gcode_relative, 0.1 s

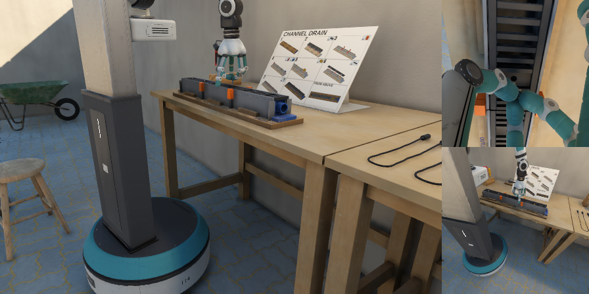R 237 -355 965, 4 0 -100, 49 -87 2, 5, tips 0 -9 133, 89 -29 144, 8 9 134, -6 8 133, -90 -29 145. Base. Camera -572 -1151 1100, 64 69 -34, 73 -69 -1

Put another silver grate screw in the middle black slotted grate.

G91 G1 X-0.2 Y-0.5 Z-2.4 A0.2 B-1.2 C0.0 S0.5
M100 (middle) -1.5 -0.5 -0.5
